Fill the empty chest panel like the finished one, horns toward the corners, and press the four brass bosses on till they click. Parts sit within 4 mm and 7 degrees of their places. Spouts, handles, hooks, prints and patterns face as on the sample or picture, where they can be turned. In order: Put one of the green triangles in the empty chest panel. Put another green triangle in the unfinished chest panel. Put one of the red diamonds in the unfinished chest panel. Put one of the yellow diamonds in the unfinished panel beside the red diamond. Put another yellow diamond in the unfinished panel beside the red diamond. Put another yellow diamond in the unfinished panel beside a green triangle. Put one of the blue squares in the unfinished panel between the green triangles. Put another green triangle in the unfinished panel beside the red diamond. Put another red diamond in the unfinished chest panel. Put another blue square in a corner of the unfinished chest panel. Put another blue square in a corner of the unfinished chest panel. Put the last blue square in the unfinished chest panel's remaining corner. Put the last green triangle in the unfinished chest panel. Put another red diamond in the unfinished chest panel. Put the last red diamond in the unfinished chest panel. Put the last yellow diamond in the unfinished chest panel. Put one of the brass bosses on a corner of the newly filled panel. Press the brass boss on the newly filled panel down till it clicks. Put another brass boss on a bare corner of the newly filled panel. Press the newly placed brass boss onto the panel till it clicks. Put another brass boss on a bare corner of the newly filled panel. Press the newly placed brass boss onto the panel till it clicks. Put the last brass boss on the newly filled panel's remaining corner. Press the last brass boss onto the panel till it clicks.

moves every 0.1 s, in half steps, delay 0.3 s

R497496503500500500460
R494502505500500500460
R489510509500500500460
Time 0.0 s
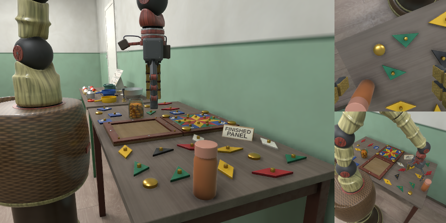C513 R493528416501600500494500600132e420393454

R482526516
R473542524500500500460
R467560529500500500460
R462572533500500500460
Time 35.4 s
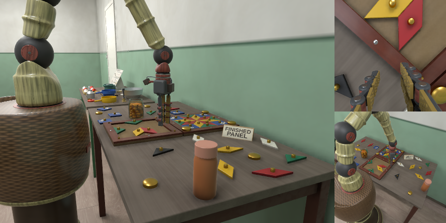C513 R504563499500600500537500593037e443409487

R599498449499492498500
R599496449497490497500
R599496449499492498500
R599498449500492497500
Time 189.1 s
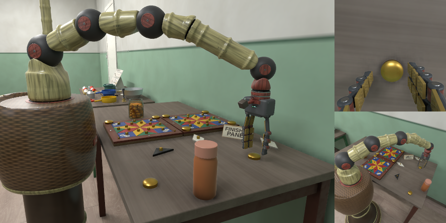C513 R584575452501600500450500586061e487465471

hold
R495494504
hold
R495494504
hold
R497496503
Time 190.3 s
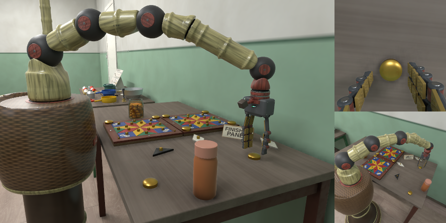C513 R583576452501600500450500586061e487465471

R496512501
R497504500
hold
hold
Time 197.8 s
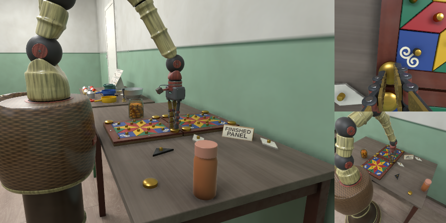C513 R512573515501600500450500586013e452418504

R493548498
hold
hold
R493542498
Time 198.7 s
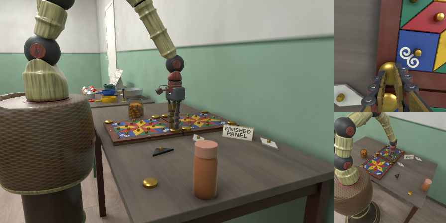C513 R512573515501600500450500587013e453419505

R497490497500500497540
R498476494500500497540
R491458474502502499540
R485448446500504500540
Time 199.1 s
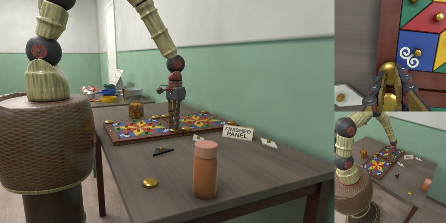C513 R512573515500600500450500587013e452418504

R482456418500506500540
R480472401500506500535
R479488394500508500500
R478496392498508501500
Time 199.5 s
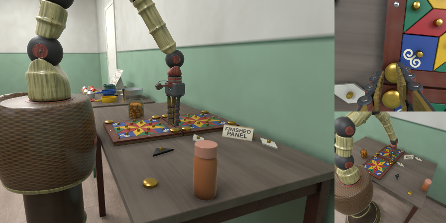C513 R510564506501600500452500588035e446411498

R478498392498508501500
R478498392498508501500
R479496391497508500500
R479498391497508500500
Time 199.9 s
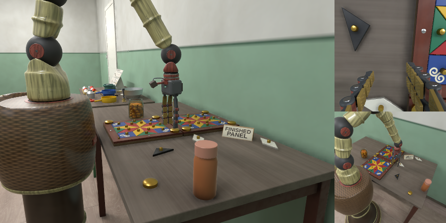C513 R506563487501600501456499590061e443409487

R478498392497508500500
R478498392497508500500
R481498392497508500500
R481498392498508501500
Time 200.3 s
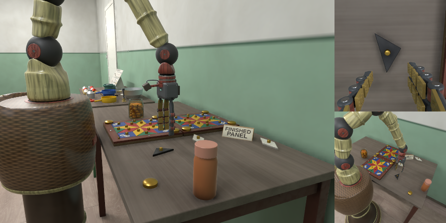C513 R502563464501600501462500592061e441408476

R479498394498506501500
R478498392497508500500
R478500392497508500500
R479502394497508500500
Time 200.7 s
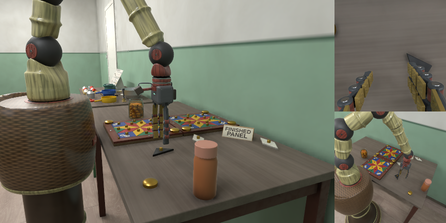C513 R497562442501600501467499594061e439409465

R480512398497508500500
R481524405498506501500
R486538425498504501500
R491546450497504500500
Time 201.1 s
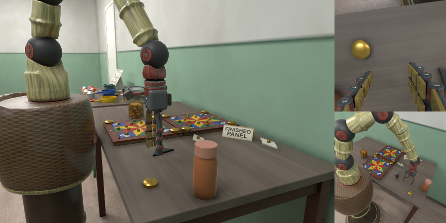C513 R493563419501600501472500596061e437412453

R496540477
R498526494
R498512501
hold
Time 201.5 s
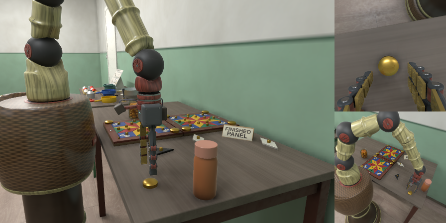C513 R490573405500600501476500597061e440420444

hold
hold
hold
hold
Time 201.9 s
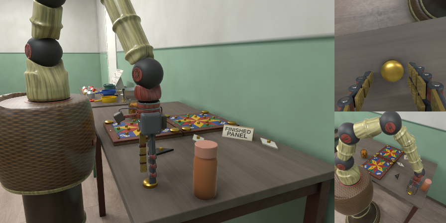C513 R490575405501600500475500597061e441421444

R497496505
hold
hold
hold
R498506504
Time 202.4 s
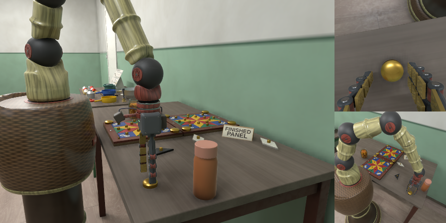C513 R490575405501600500475501597061e441421444

R498516507
R498524507
R497522503500500500486
R496516501
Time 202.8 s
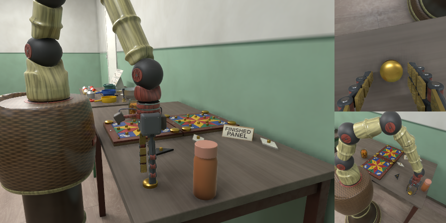C513 R490577406501600500475500597061e442422444

R498508501
R498502501
hold
hold
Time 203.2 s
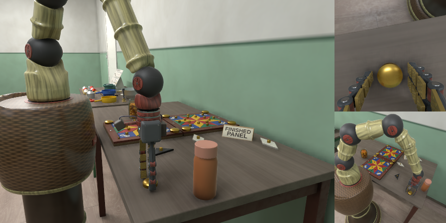C513 R490581406500600500475500597060e443425442

R498496501500500500460
R498496501500500500460
R498496501500500500460
R498496501500500500490
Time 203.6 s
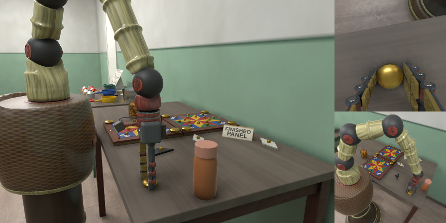C513 R490581406500600500475500597044e443425442

R498494501499500498490
R498482501499500498490
R497466505
R490442516
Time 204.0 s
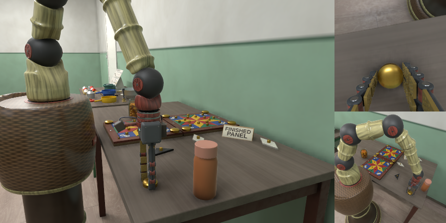C513 R490581406501600500475501597043e443425442

R482428534
R470430560
R457446585501500502500
R452468600
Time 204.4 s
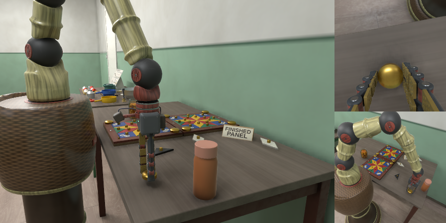C513 R488571409501600499475501597043e438417447

R451482603
R450494604
R449498603
R447498604
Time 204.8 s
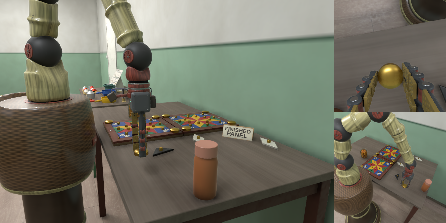C513 R478563431501600499476501597043e431407460

R447498607
R448498605
R448498605
R450498604
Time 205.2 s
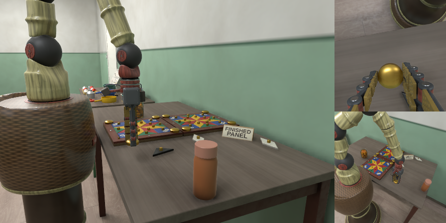C513 R470564450501600499476501597043e425402471

R449500603
R447506601
R450512599
R459524584
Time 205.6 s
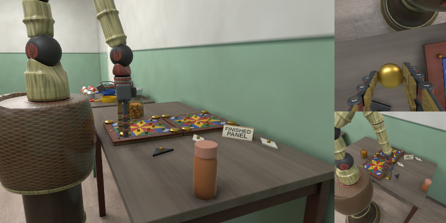C513 R460564471501600499476502597043e419399482

R467532563
R482534534
R492528512
hold
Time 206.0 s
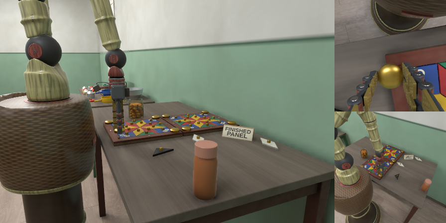C513 R451569490501600499475501597043e419400490

R499502498
hold
hold
hold
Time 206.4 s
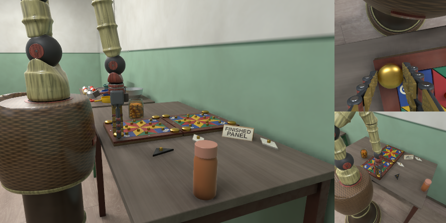C513 R451573491501600500476500597043e423403491

R499498498
R499498496
R499498496
R499498496
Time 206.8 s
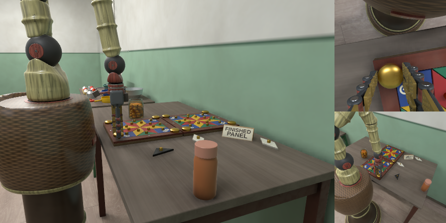C513 R451573491501600500476500597043e423403491

hold
hold
hold
R497500500
R497504500
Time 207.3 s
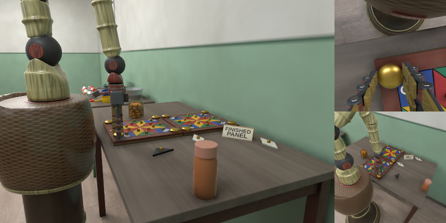C513 R451573491501600500476500597043e423403491

R499508498
R499508498
R499508498
R499508498
hold
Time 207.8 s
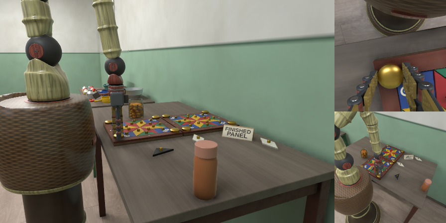C513 R451575491500600500476500597043e425404491

hold
R497502497500500500510
R499500498500500500508
hold
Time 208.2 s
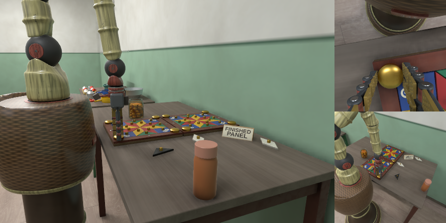C513 R451576491501600500476500597043e426405491

hold
hold
R497498497
R497494497
